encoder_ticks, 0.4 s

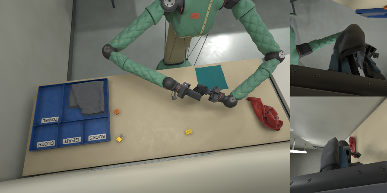R joints 54 63 -66 121 -97 4 -122, 751 -152 283, 57 82 -7, 25 -25 -94, 4. L joints 66 32 -81 93 -20 68 -104, 672 -79 230, -61 -79 -1, 78 -60 17, 4. Torso joints 718. Base. Camera 1086 -522 1237, -37 3 -93, 13 99 -2
2658,2760,1294,3419,946,2092,659,4,2801,2415,1124,3106,1825,2819,868,4,718,0,0,2048

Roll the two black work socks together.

2668,2762,1282,3417,1120,2085,746,0,2800,2415,1124,3106,1825,2818,867,0,718,0,0,2048
